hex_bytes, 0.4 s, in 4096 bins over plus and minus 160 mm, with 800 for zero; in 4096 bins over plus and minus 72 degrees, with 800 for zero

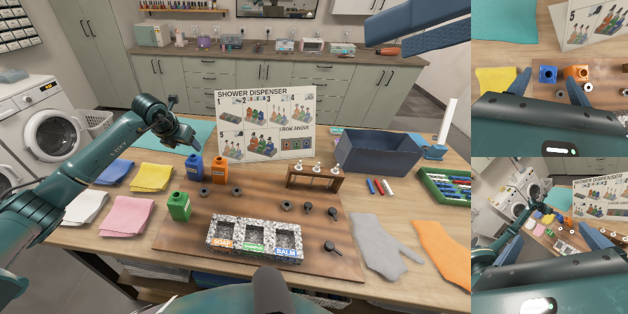R 159 38 213, -63 49 61, 76 22 61, 110. L -158 399 511, 20 86 47, 92 0 -38, 69. Base. Camera 579, 0 66 75, 100 0 0

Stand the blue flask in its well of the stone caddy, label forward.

8008008008008008000007E381E95683B7AF79F607800800800
